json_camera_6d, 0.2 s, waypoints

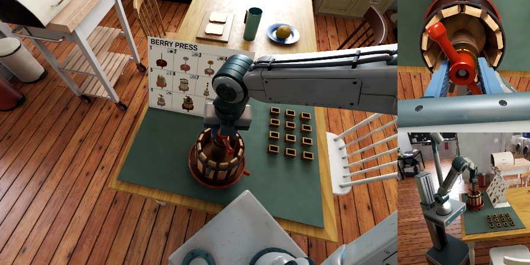R 71 7 559, 1 48 88, 100 6 -5, 38. Base. Head 52 61. Camera 763, 0 -49 -87
{"arm": {"position": [0.071, 0.007, 0.559], "rotation": [0.078, -0.876, 0.476, 0.997, 0.064, -0.046], "gripper": 0.038}, "base": [0.000, 0.000, 0.000], "head": [0.911, 1.062]}

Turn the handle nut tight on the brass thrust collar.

{"arm": {"position": [0.070, 0.007, 0.559], "rotation": [0.329, -0.829, 0.453, 0.944, 0.285, -0.163], "gripper": 0.000}, "base": [0.000, 0.000, 0.000], "head": [0.911, 1.062]}
